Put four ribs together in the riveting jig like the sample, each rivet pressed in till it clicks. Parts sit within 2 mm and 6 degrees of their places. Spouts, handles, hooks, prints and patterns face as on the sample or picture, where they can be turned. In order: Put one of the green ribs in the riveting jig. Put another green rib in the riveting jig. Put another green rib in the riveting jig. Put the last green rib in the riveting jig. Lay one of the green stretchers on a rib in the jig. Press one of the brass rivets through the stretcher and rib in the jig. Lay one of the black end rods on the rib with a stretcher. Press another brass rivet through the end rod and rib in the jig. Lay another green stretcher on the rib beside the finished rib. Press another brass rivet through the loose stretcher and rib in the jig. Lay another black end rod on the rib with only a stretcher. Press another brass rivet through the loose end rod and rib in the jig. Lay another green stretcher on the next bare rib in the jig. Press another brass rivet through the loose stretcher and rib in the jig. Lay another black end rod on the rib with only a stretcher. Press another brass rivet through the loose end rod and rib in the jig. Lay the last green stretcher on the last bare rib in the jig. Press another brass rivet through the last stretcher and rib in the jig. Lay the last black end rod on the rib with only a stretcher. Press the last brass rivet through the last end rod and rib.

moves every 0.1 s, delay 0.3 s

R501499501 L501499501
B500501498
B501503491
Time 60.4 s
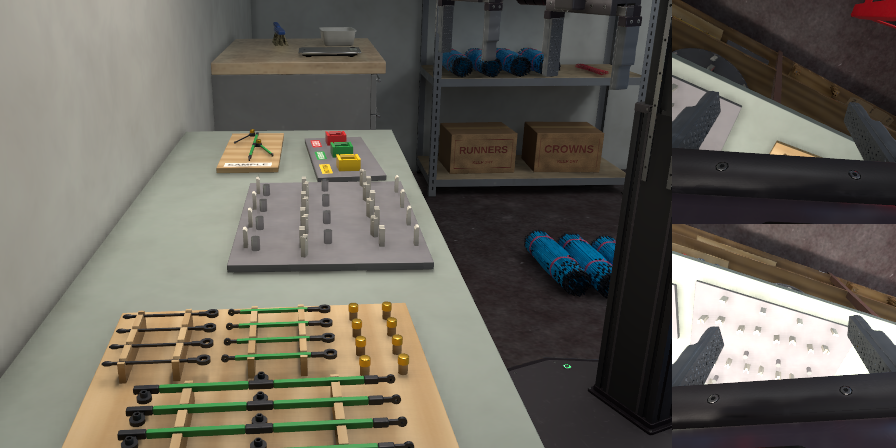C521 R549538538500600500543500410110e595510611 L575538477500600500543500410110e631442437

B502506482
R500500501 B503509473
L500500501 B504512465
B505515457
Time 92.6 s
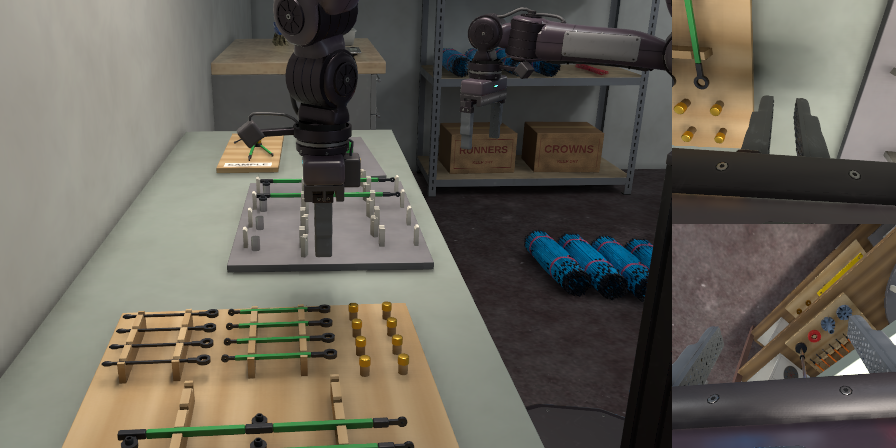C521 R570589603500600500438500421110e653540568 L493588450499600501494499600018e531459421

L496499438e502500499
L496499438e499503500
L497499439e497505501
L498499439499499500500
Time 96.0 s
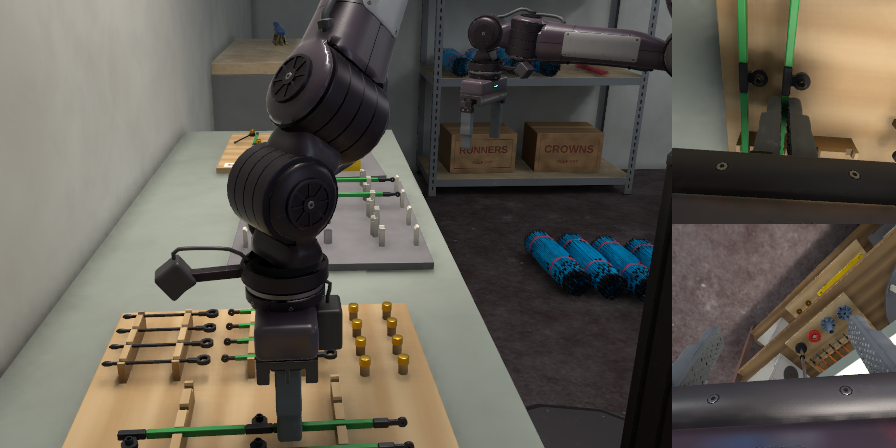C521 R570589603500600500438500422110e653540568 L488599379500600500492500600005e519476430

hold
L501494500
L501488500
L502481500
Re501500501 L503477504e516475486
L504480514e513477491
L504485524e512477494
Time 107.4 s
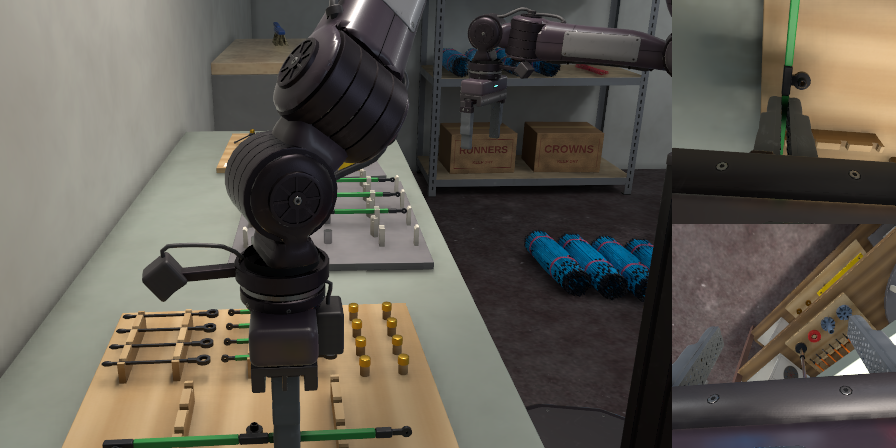C521 R570589603500600500438500422110e653540568 L488592370499600500492500600005e521478428

L506495524
L506496538500500499500e513476492
L506497552500501499500
L507498558
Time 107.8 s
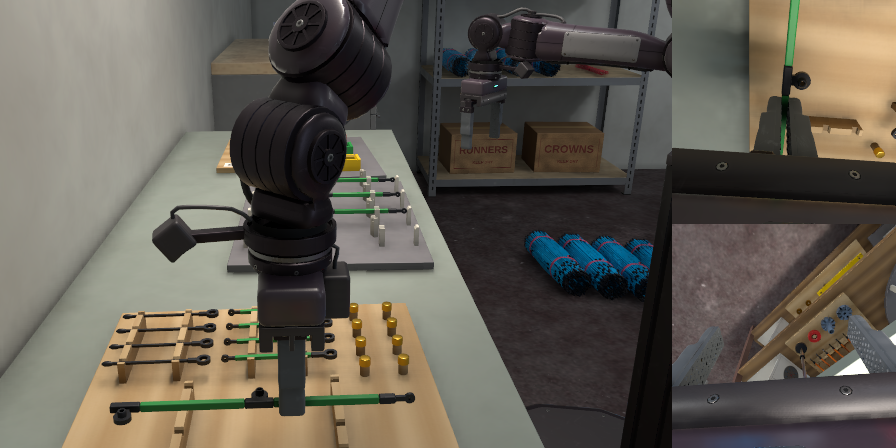C521 R570589603500600500438500421110e653540568 L490589377499600500491500600005e525464424

L508499558
L507500559500501500500
L507500558
L507500558
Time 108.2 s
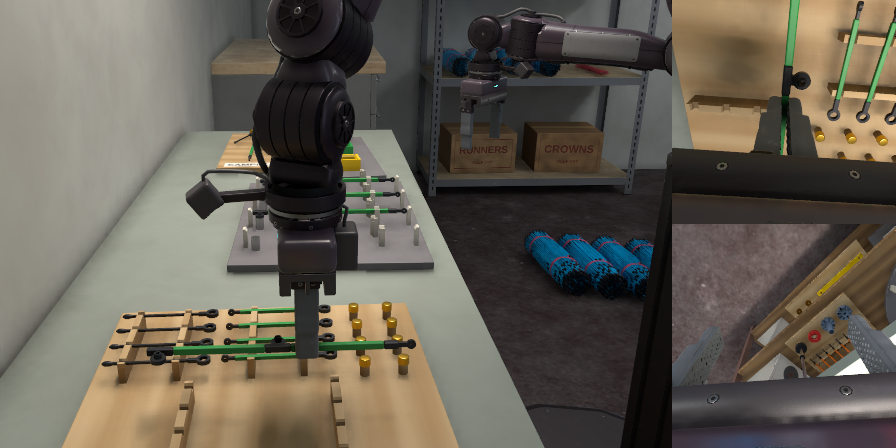C521 R570589603500600500438500421110e653540568 L492588401499600500493500600005e531455422

L507499559
L507499559
L507500559500501500500e495510501
L507500558e494514501
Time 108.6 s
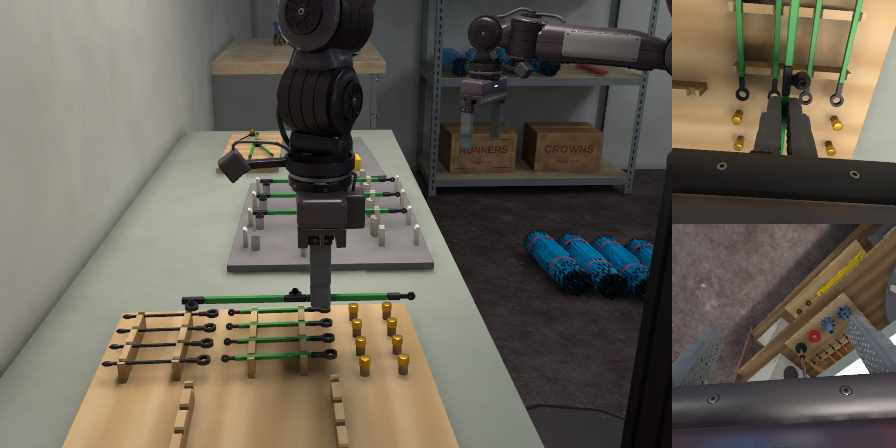C521 R570589603500600500438500421110e653540568 L494588427499600500493500600005e531453422

L507499558
L507499558
L508500559500501500500
L507500558
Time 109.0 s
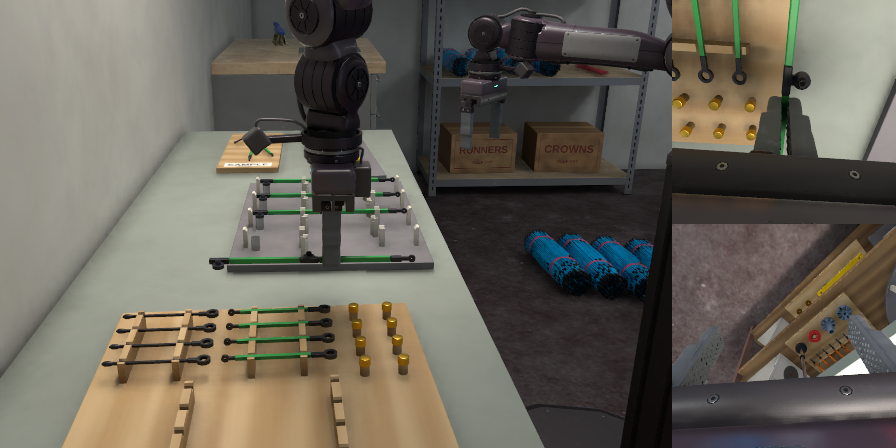C521 R570589603500600500438500421110e653540568 L497588453499600500494500600005e528458423

L507499558
L507500556
L506503550500501500500
L505506538
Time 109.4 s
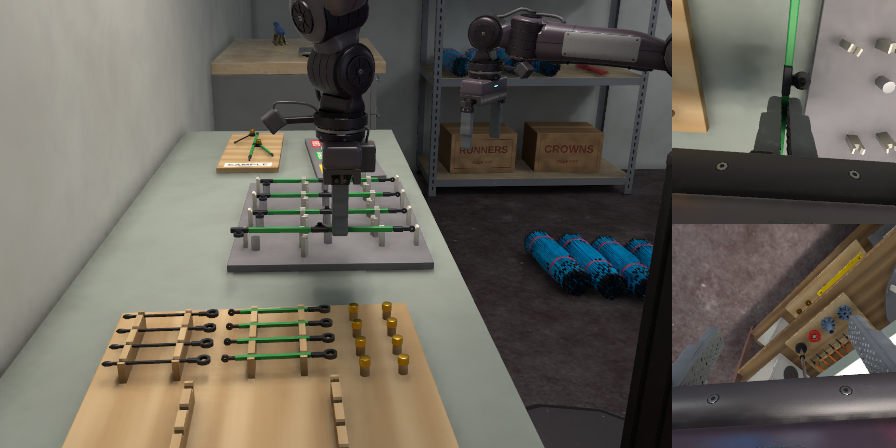C521 R570589603500600500438500421110e653540568 L499588480499600500495500600005e520468428

L504508524
L502509511501500500500
L502508503
L502505499
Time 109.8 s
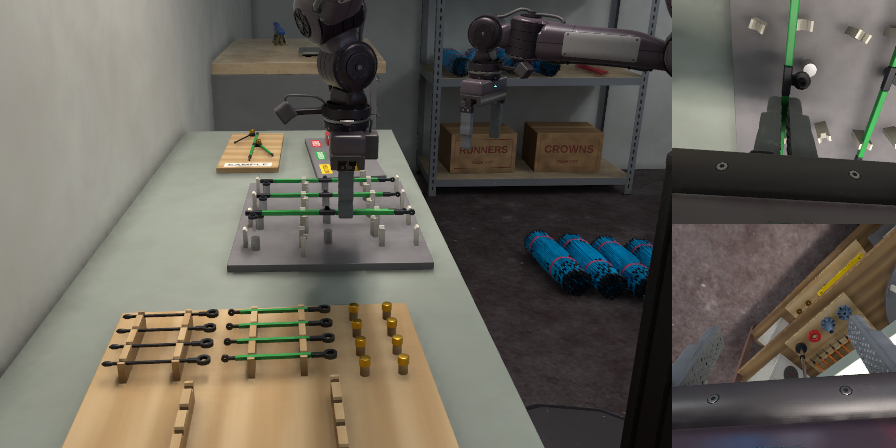C521 R570589603500600500438500421110e653540568 L501591497499600499496501600005e512479437

L501502500
L501500501
hold
hold
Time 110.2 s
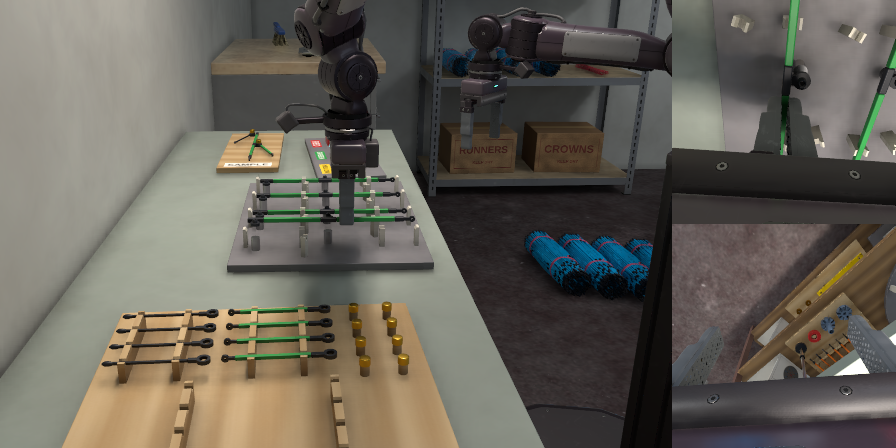C521 R570589603500600500438500421110e653540568 L501594497500600500496500600005e512480438

hold
L501501500
L501502500
L501504500
L501506500
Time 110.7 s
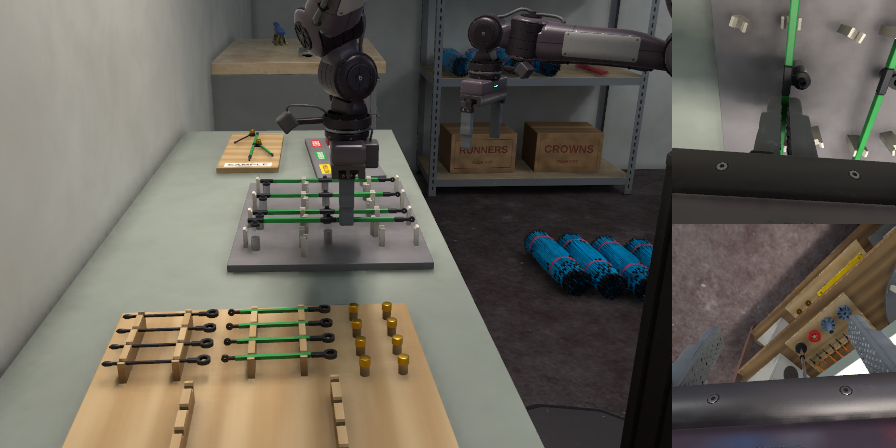C521 R570589603500600500438500421110e653540568 L501594497500600500496500600005e512480438

L501507499
L501507500
L502505500
L502502500
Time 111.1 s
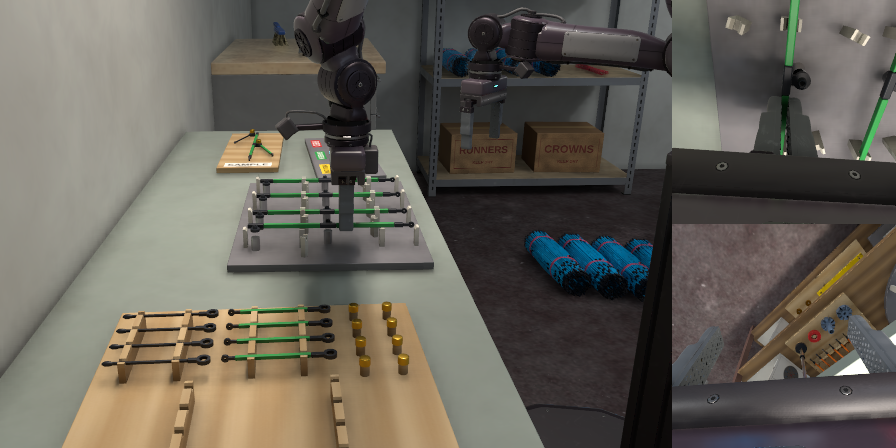C521 R570589603500600500438500421110e653540568 L501597497500600500496500600005e511482439

hold
hold
L501499500
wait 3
L501499500500500500510
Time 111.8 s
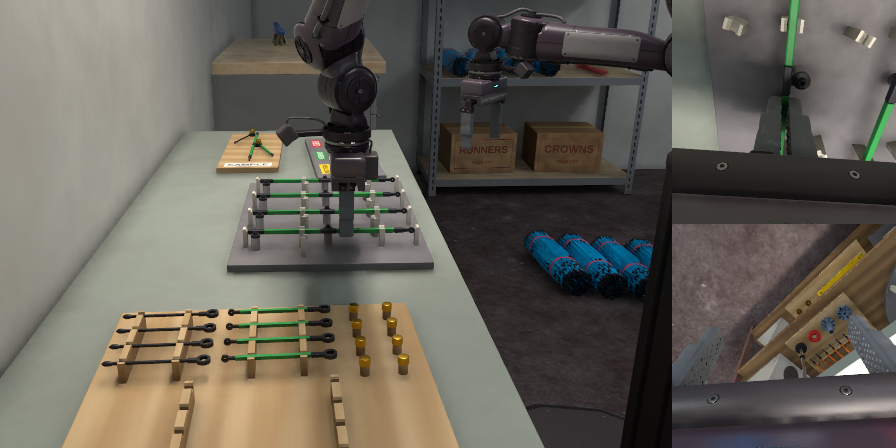C521 R570589603500600500438500421110e653540568 L501598497500600500496500600005e511483439

L501499500500500500509
hold
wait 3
L501498500
L501494500
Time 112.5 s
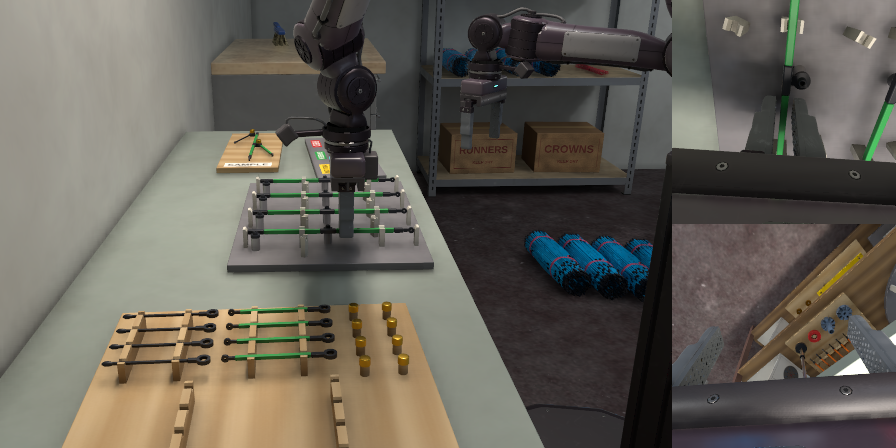C521 R570589603500600500438500421110e653540568 L501598497500600500496500600014e511482439

L501488500
L502481500
L501479498500497500504
L499483494499490500500
L498489488499482500500
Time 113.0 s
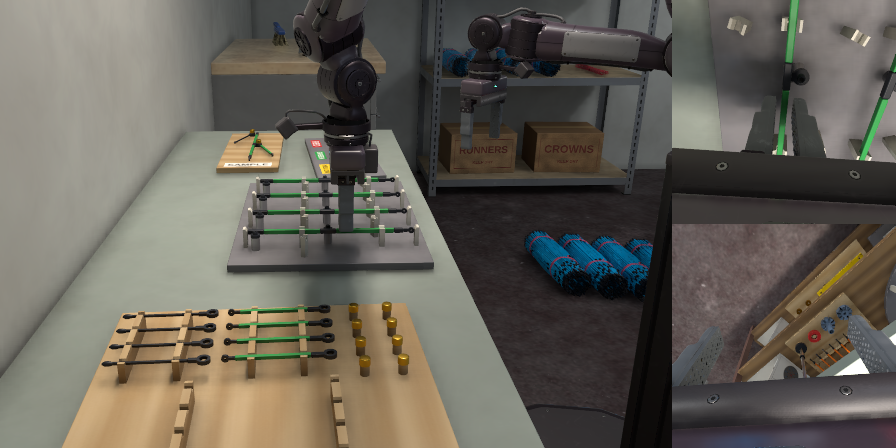C521 R570589603500600500438500421110e653540568 L501593497500600500496500600014e512480437

L496495482500473500500
L494498476500466500500
L493499474500463501500
L494499474500462501500
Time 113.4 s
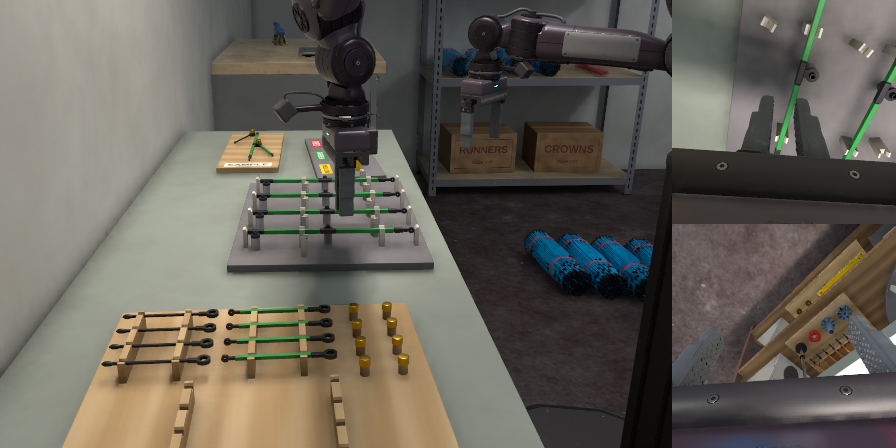C521 R570589603500600500438500421110e653540568 L499588492500600500470500595018e514475434

L494499474501462500500
L494499474501462500500
L494499474500462500500
L494500474500462500500
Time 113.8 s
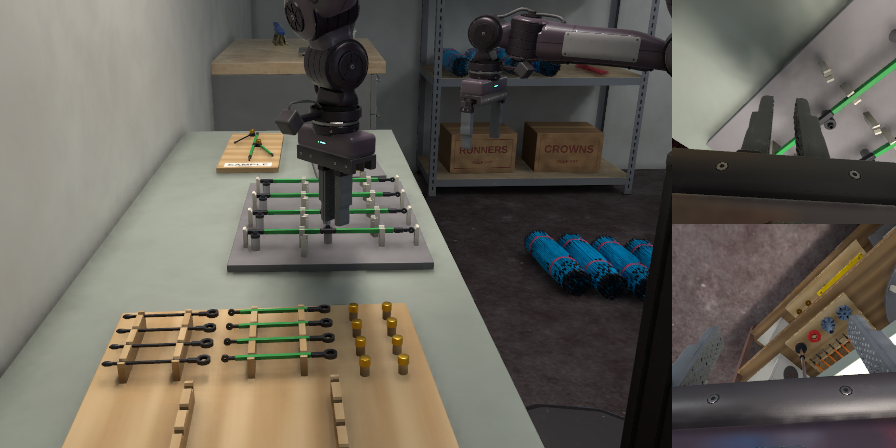C521 R570589603500600500438500421110e653540568 L496588481500600500422500563018e519469429

L494499474500461500500
L493499474500461500500
L494499474500462500500
L494499474500462500500
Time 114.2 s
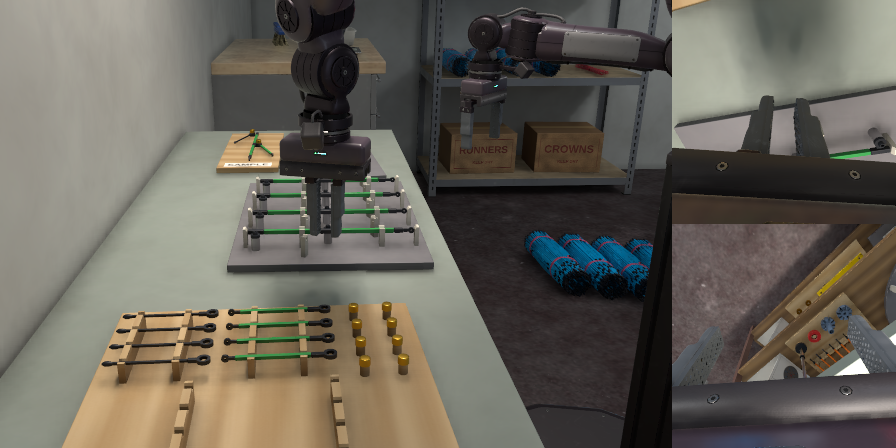C521 R570589603500600500438500421110e653540568 L493588469500600500400500509018e522464426

L494499475500462500500
L494499474500462500500e506496496
L494499474500462501500e506498496
L493499474500461501500e506498496
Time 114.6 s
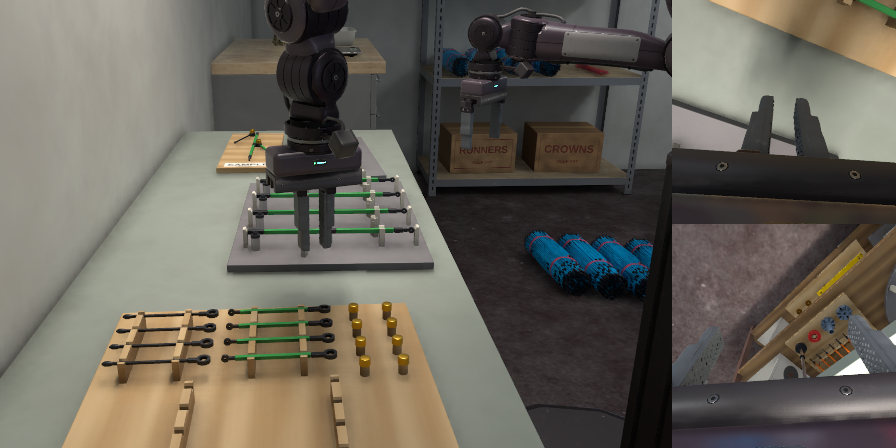C521 R570589603500600500438500421110e653540568 L490588457500600500412500452018e524461425

L494499474500461500500
L494499475500462500500
L493500475500463500500
L494502477500467500500
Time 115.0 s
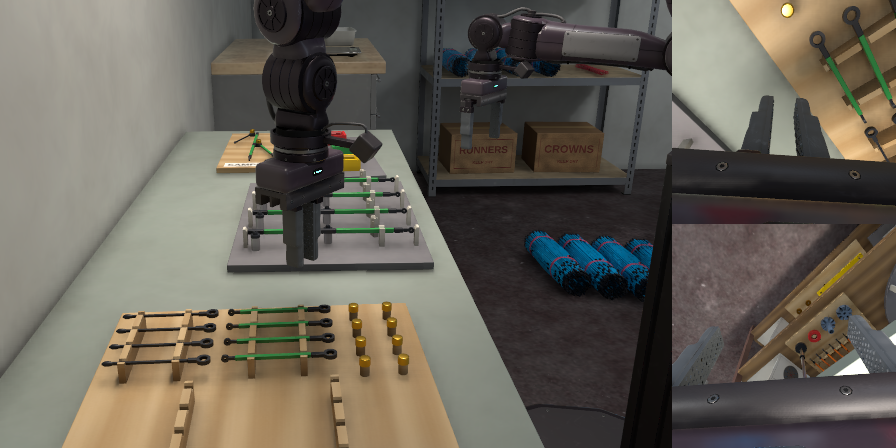C521 R570589603500600500438500421110e653540568 L487588446500600500455500411018e527460423

L497505483500476500500
L498508490500484501500
L500509496
L501507499500498500500
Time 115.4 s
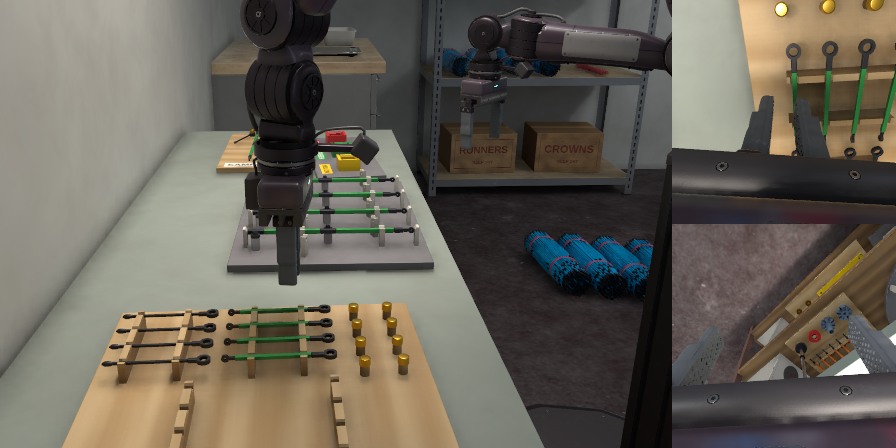C521 R570589603500600500438500421110e653540568 L484590436500600500502500400018e527460423

L502504500
L502502500
hold
L501499500
